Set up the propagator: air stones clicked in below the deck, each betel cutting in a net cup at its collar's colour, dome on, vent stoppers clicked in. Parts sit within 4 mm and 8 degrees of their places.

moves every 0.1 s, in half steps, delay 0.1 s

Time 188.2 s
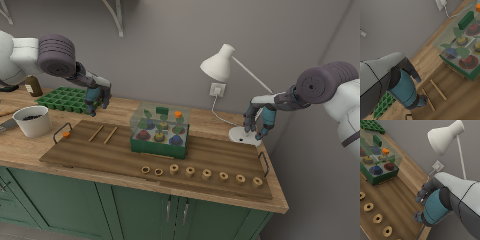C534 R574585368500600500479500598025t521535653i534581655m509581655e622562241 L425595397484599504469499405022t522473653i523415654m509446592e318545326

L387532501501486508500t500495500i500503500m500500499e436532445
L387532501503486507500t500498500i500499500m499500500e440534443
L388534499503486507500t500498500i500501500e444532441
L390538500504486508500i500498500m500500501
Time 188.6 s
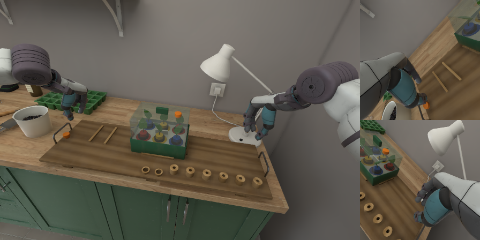C534 R574585368500600500479500598025t521535653i534581655m509581655e622562241 L402601397479598504479499402019t522470653i523415655m508446592e306551314

L397546501501488508500
L421554501501490506500
L450556501502494504500
L477540501500496503500
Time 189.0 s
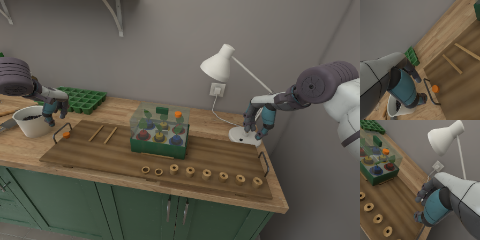C534 R573585368500600500479500598025t521535653i534581655m509581655e622562241 L385612397476597504486500401020t522470653i523414655m509446593e298559305

hold
hold
hold
L517510504e510492514
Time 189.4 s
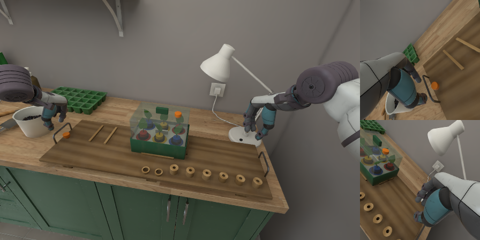C534 R574585368500600500479500598025t521535653i534581655m509581655e622562241 L384613397475597503487500401020t522470653i523414655m509446593e298560305

L530520509e521490529
L535532513e523496533
L526542511e517502524
L513550506
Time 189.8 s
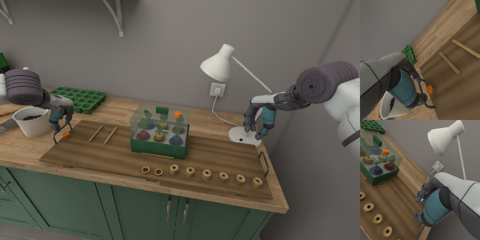C534 R574585368500600500479500598025t521535653i534581655m509581655e622562242 L390620399475597503487499401020t522470653i523414655m509446593e301559310

L498548503
L489542502
L489536502t500498500i500501500
L494520501t500495500i500504500
